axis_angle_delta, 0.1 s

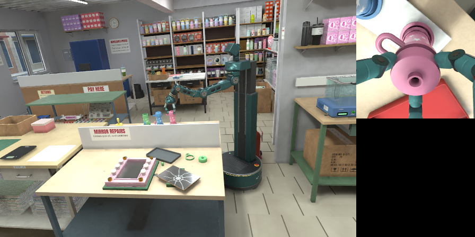R 691 -226 151, 1 -1 -100, -80 60 -1, 51, tips 0 -34 151, 29 17 151, -30 17 151. Base. Camera 1800 1480 827, -53 -77 -35, -80 59 -9

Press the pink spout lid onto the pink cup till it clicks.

position: -0.1 0.0 0.3; rotation: -0.33 -0.94 -0.04 0.1; gripper: 3.6; thumb: 0.0 3.8 -2.1; index: -4.3 -2.4 -3.0; middle: 4.4 -2.8 -3.3
